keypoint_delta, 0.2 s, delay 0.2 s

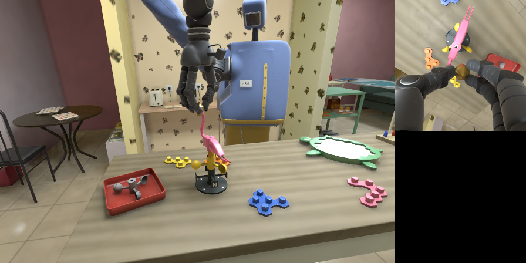R 4 135 598, -1 100 0, -74 -1 -68, 15, tips 0 -19 176, 15 19 178, -15 19 177. Camera 403, -1 34 94, 100 4 0

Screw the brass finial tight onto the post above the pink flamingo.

R529545488490500490513500509t500518492i500484494m500487495
